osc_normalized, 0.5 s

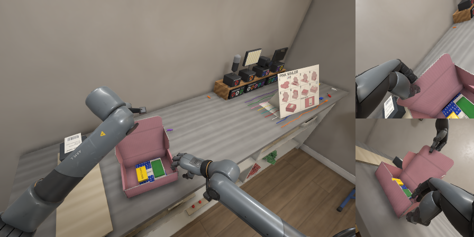R 462 -135 879, 32 26 -91, 72 56 41, 39, tips 16 19 124, 26 75 125, 6 74 124, -15 75 121. L 606 31 1069, 7 -1 -100, -99 10 -7, 0, tips 17 -39 123, 24 -54 124, 6 -51 125, -13 -48 121. Base. Camera 130 -24 1475, 73 -22 -65, -29 -96 0

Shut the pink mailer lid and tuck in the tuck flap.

[0.007, -0.001, -0.059, -0.002, 0.001, 0.010, 0.17, 0.000, 0.000, 0.000, 0.000, 0.000, 0.000, 0.000, 0.000, 0.000, 0.000, 0.000, 0.000, 0.000, 0.000, 0.000, 0.000, 0.000, 0.000, 1.00, 0.000, 0.000, 0.000, 0.000, 0.000, 0.000, 0.000, 0.000, 0.000, 0.000, 0.000, 0.000, 0.000, 0.000, 0.000]
